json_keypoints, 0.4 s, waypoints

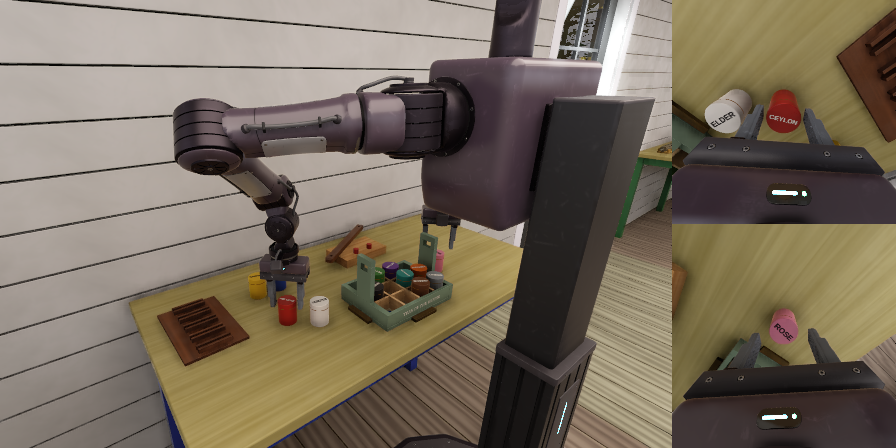R 322 -215 90, 0 0 -100, -70 -71 0, 68. L 366 297 55, 0 0 -100, 70 71 0, 58. Base. Camera -340 669 575, 75 -55 -37, -60 -80 0
{"right": {"points": [321.8, -214.7, 209.9, 352.7, -183.4, 89.7, 290.4, -246.2, 90.0]}, "left": {"points": [365.9, 296.9, 175.5, 393.4, 324.3, 55.5, 338.8, 269.2, 55.4]}, "base": [0.0, 0.0, 0.000]}

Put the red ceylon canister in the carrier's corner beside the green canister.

{"right": {"points": [321.6, -215.2, 209.8, 352.6, -183.3, 89.9, 290.3, -246.0, 89.7]}, "left": {"points": [366.7, 293.9, 179.5, 387.5, 315.2, 59.4, 345.6, 272.8, 59.5]}, "base": [-0.4, 0.2, 0.000]}
